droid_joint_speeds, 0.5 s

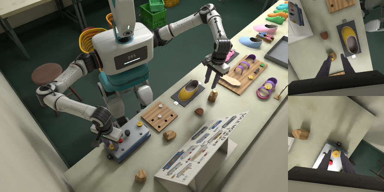R joints 109 49 -99 86 -78 96 89, 510 -298 80, 1 0 -100, -79 -61 -1, 39. L joints -40 130 48 93 119 -89 127, 460 330 133, 0 1 -100, -99 -10 0, 40. Torso joints 208. Base. Camera 954 -328 954, -57 28 -77, 47 88 -4

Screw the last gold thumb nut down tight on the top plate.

[0.08, -0.06, 0.04, -0.15, 0.05, 0.15, -0.07, 0.38, 0.00, 0.00, 0.00, 0.00, 0.00, 0.00, 0.00, 0.69, 0.000, 0.000, 0.000, 0.000]
